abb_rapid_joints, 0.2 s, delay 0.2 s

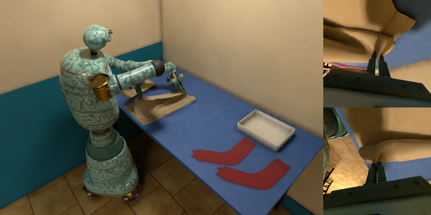R joints 108 2 -106 118 131 -113 43, 314 -34 945, 10 -35 -93, 95 31 -1, 5. L joints 62 2 -33 47 77 -75 -34, 673 14 865, 30 -60 -74, 93 35 9, 10. Torso joints 309. Base. Camera 30 -1248 1778, 27 75 -61, 93 -36 -4
T_ROB_R: MoveAbsJ [107.7,1.5,-106.4,118.1,131.0,-113.0,43.2], vmax, fine, tool0;
T_ROB_R: g_MoveTo 4.7;
T_ROB_L: MoveAbsJ [61.8,1.8,-32.8,47.1,77.4,-75.2,-33.7], vmax, fine, tool0;
T_ROB_L: g_MoveTo 9.9;
Set_torso [308.8];
Set_base [0.0,0.0,0.0];

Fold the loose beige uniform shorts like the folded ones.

T_ROB_R: MoveAbsJ [105.3,-7.7,-110.2,111.2,130.3,-112.7,45.4], vmax, fine, tool0;
T_ROB_R: g_MoveTo 0.0;
T_ROB_L: MoveAbsJ [62.7,1.4,-32.3,44.9,78.6,-75.8,-35.1], vmax, fine, tool0;
T_ROB_L: g_MoveTo 5.8;
Set_base [0.0,0.2,0.0];
